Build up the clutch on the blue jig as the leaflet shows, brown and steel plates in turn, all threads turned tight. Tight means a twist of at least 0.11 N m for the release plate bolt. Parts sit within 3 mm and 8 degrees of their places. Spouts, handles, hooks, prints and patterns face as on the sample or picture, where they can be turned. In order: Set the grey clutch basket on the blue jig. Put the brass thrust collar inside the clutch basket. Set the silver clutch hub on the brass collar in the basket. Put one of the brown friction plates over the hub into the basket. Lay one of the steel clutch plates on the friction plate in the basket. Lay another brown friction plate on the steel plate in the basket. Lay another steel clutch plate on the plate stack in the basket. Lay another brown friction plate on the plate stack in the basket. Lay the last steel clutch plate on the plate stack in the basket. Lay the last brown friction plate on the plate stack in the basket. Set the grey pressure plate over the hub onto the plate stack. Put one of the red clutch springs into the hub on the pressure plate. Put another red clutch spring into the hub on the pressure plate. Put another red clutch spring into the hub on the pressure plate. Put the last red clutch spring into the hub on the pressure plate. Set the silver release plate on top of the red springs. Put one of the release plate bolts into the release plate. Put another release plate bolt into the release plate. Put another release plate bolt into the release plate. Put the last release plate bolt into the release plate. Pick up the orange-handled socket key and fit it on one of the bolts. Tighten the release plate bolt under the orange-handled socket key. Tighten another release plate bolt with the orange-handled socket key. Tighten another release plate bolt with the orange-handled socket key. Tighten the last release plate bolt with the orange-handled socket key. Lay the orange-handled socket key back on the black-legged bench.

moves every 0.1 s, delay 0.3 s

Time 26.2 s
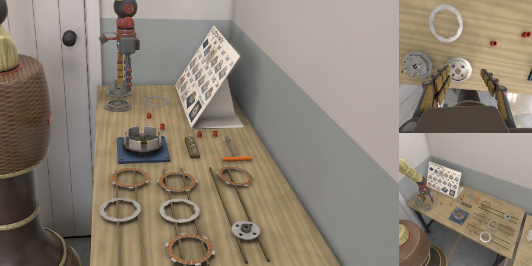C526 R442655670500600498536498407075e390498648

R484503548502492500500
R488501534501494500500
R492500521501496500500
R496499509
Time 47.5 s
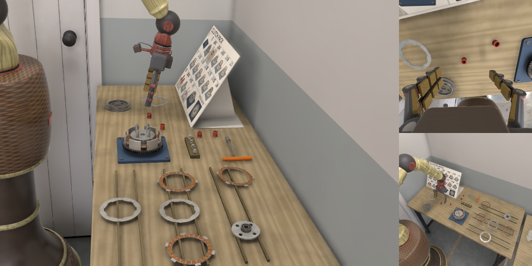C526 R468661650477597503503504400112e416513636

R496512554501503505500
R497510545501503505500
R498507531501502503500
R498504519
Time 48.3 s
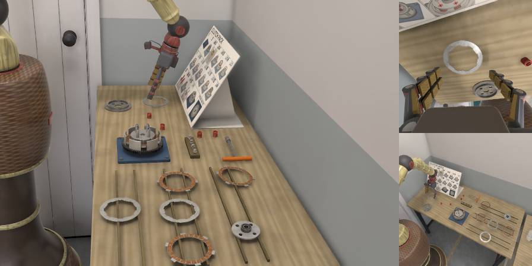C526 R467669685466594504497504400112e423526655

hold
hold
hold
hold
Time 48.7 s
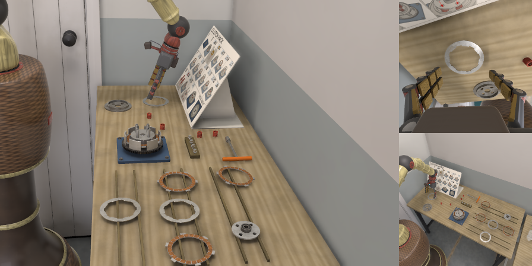C526 R467669685466594505496504400112e423527655

R499498498
R499497497
hold
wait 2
R500502500
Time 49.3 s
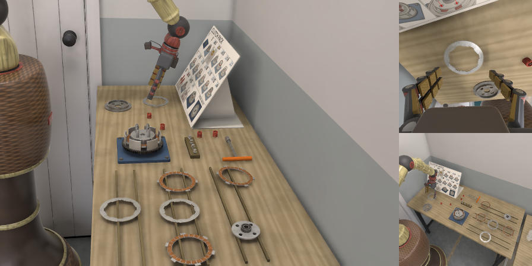C526 R467669684466594505496504400112e423526655

R501505501
R501509502
R501512502
R500512501
R500510500
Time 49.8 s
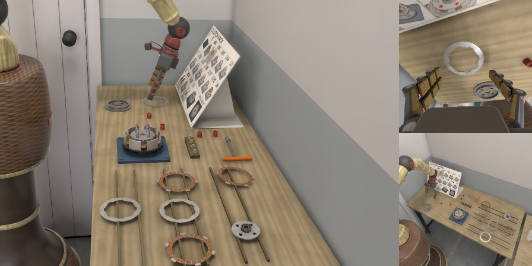C526 R467671685466594505496504400112e424529656

R499506499
R499504499
hold
R499499499
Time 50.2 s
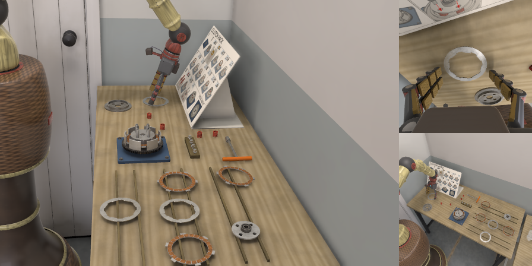C526 R468676686466594505496504400112e426532656

R499498499500500500487
hold
hold
hold
hold
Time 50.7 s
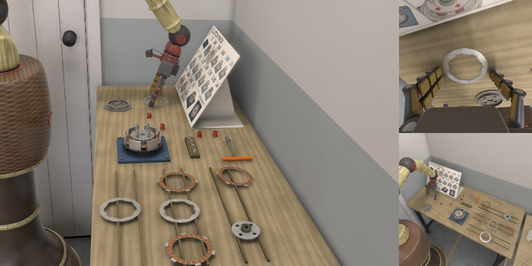C526 R468677686466594505496504400112e426533657

hold
hold
hold
hold
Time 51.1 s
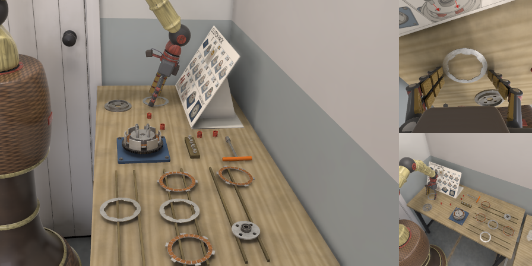C526 R468677686466594505496504400102e426533657

R498500499501500500496
hold
hold
hold
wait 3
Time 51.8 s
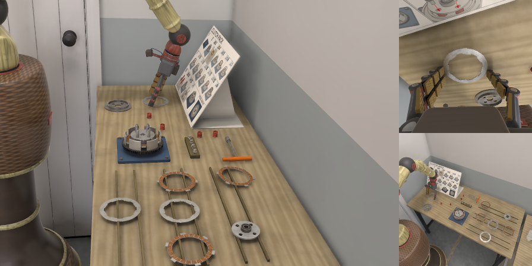C526 R468677686466594505496504400101e426532657

R498496499
R498491497
R499483490
R500478480
R500476467
R500477455499501501500
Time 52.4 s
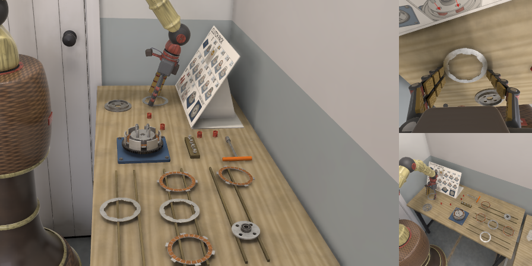C526 R468675685466594506496505400101e425530655

R500480445
R500482440499501500500
R500484438
R500483438499501500500
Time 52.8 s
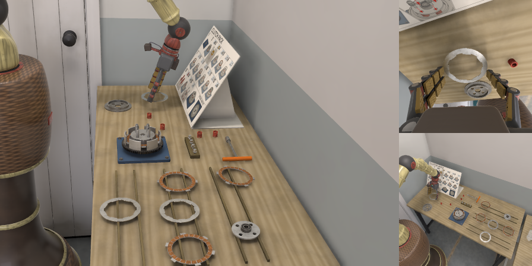C526 R468666670466594506495505400101e423522645

R500484438
R501483437
R500484437499501500500
R501483437
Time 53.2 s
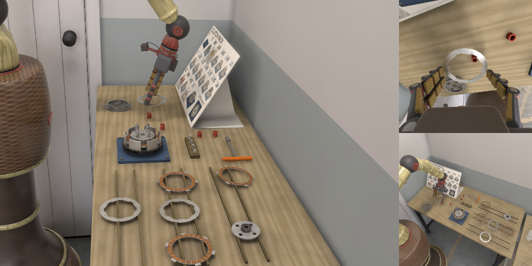C526 R467660645467594507494505400101e420515630

R501483437
R501483437499500500500
R501484437499501501500
R500485439
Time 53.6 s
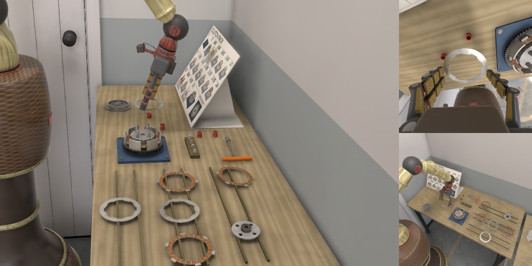C526 R467653620467594507492505400101e417511617

R500490445499501500500
R500497454
R500508467
R501517480
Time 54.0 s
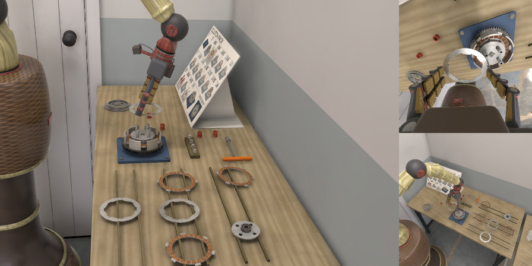C526 R466648594466594508491505401101e414510604

R500523491
R499523498499500500500
R499517501
R499510501
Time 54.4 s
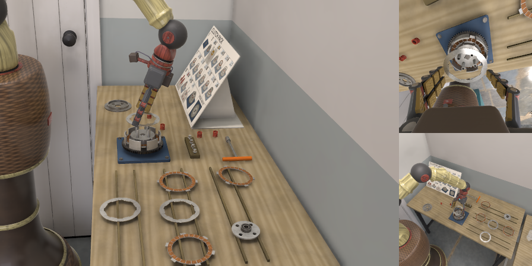C526 R466652581466594508490505401101e417515598

hold
hold
hold
hold
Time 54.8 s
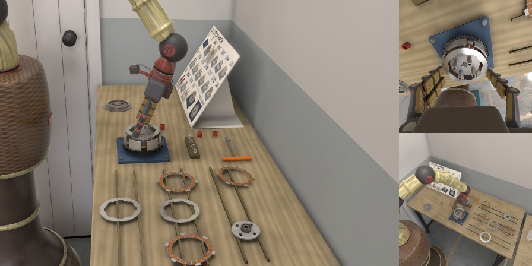C526 R466659581466594507490504401101e420518598

hold
hold
R499499502
R499499503
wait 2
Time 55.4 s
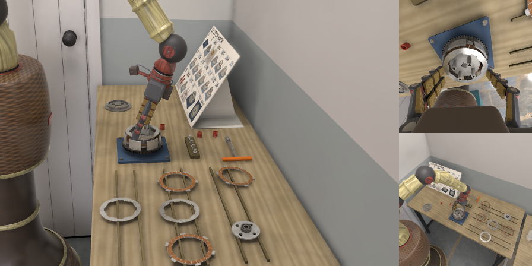C526 R466659581466594507490504401101e420518598

hold
R498499501
R498500501
R498501501
R499501500
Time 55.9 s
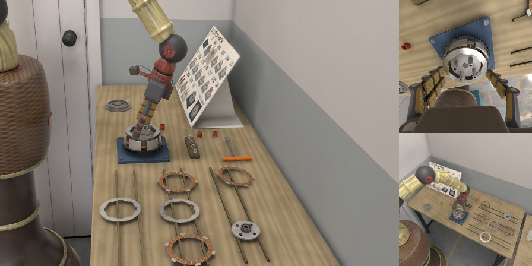C526 R466660582466594507490504401101e420518598

R499501500
hold
hold
hold
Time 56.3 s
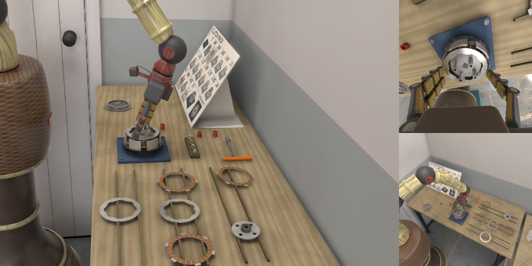C526 R466661582466594507490504401101e420519598

R499498501500500499512
R499498501
hold
hold
R499498501
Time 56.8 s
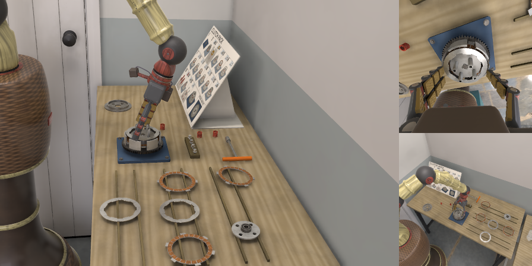C526 R466661582467594507490504401101e420519598

hold
hold
hold
hold
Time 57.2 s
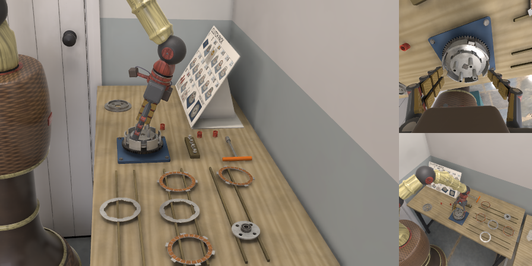C526 R466661582467594507490504401113e420519598

hold
R500494499499502500500
R502489495498504499512
R508482488496510498500
R513478481494516497500
R520479472492523495500
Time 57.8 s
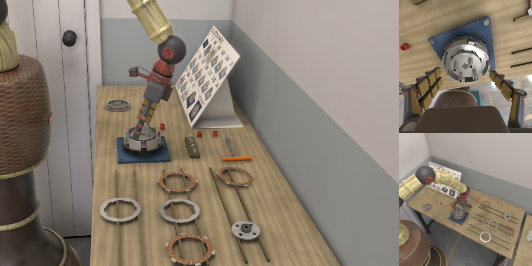C526 R466660581467594507489503401113e419518598

R524485466491528494500
R526497462490532494500
R527508461491533493500
R528517461492534493500
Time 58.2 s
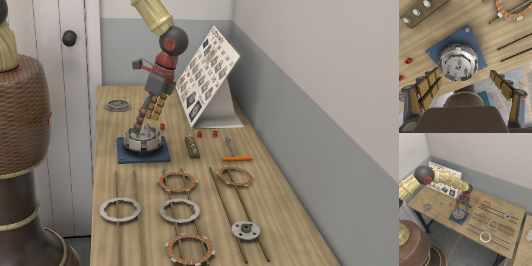C526 R472652572474596506463495407118e417515594

R528521460492534492500
R527523461493534492500
R526522462494533491500
R524520466496530492500
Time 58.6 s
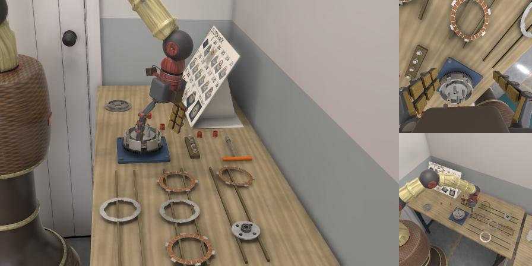C526 R484657555484599504424491436125e420523585

R520517471497525493500
R514511480497517495500
R509506488498511496500
R503502496
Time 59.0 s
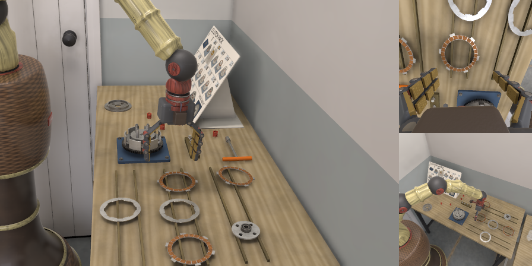C526 R494666539495600502403496477125e423534577

R500500499
hold
hold
R499501501
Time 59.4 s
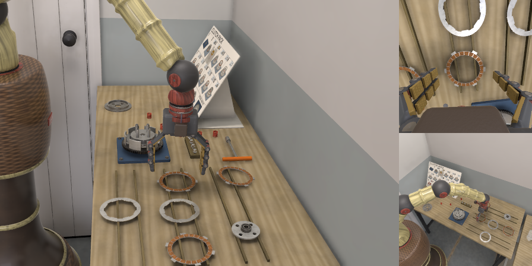C526 R497669534499600501400499491125e424536575

R499504502
R499508502
R500511501
R500512501
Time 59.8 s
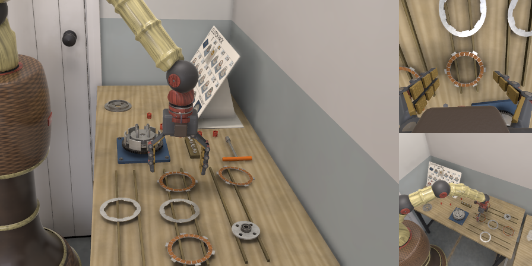C526 R497670534500600500400500491125e424537575

R499512501
R498509501
R499504501
R499500501
